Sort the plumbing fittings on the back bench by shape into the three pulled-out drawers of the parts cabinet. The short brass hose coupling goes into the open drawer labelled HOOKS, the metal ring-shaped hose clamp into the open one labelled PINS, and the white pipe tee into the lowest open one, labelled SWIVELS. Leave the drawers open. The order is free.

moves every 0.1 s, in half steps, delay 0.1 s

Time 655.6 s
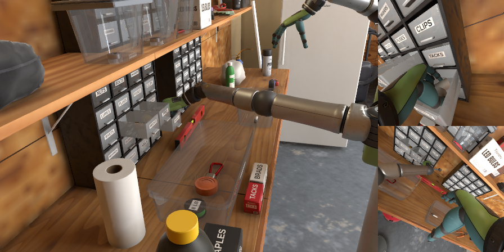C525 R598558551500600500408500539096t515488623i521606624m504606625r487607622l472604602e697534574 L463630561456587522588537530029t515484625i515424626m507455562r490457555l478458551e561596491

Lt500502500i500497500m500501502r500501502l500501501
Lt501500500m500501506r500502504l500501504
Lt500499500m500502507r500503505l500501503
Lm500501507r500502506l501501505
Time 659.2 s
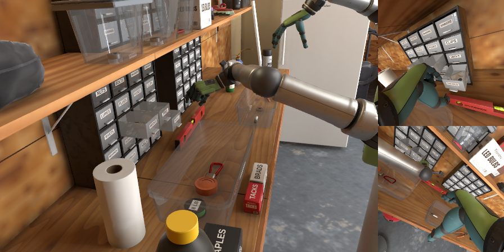C525 R598558551500600500408500539096t515488623i521606624m504606625r487607622l472604602e697534574 L499610549456587522588537530031t515485625i515421626m507456574r490460566l478461560e553567462

done
